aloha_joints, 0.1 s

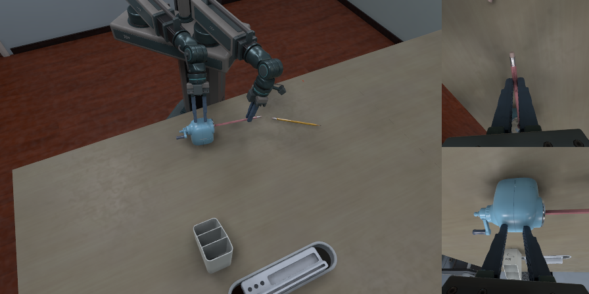R joints -58 45 45 -18 -60 35, 426 314 108, 50 28 -82, -48 88 1, 26. L joints 57 4 8 13 -94 -108, 308 473 72, 15 -18 -97, 78 63 0, 8. Torso joints 641. Camera 1070 695 958, -53 -24 -81, -42 91 0
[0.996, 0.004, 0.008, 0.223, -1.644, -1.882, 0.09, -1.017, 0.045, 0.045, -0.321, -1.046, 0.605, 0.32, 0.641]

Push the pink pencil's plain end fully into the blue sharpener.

[0.986, 0.003, 0.008, 0.222, -1.642, -1.874, 0.00, -1.017, 0.047, 0.047, -0.318, -1.064, 0.598, 0.33, 0.640]
